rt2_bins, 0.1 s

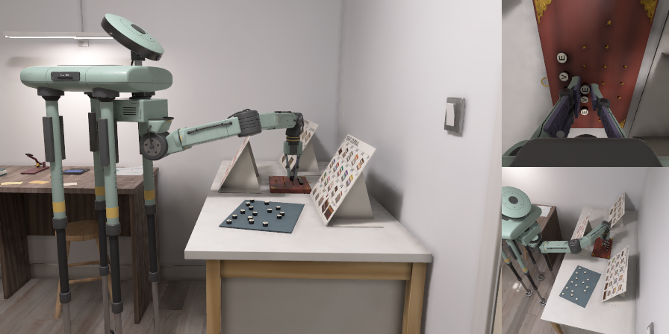R 686 417 63, 0 0 -100, -97 -25 0, 16. Base. Camera 1022 -1515 462, -26 95 -19, 96 27 1

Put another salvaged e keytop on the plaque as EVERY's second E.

0 128 128 124 128 128 128 236 128 128 128
